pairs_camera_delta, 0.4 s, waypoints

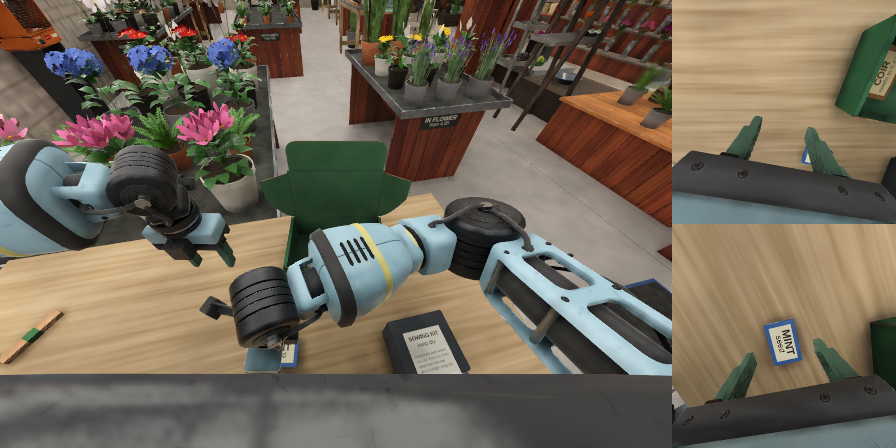R -120 226 424, -17 62 76, -1 -78 63, 80. L -251 74 458, 0 63 78, 100 1 -1, 60. Base. Head 0 50. Camera 548, 0 -64 -77

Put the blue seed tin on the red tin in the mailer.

R: position x=+1 y=+0 z=+0 rotation rx=+0.0 ry=+0.0 rz=+0.2 | L: position x=-26 y=+6 z=-8 rotation rx=-0.8 ry=-0.2 rz=+0.2 | base forward=+0 left=+0 turn_left=+0.0
